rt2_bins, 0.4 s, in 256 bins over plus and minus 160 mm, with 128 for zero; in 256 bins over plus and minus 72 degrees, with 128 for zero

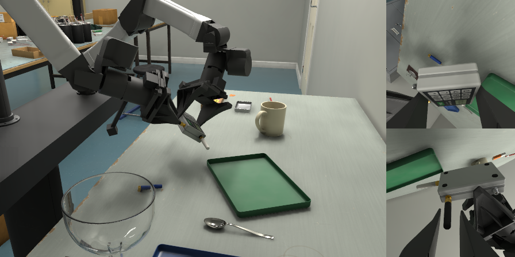R 441 -13 147, 81 45 -39, -27 86 42, 27. L 461 61 111, -18 -67 -72, 64 47 -60, 65. Camera 620 -790 448, -15 91 -38, 99 17 0

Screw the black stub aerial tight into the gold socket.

0 127 128 126 67 105 184 162 128 128 128 128 128 128 71
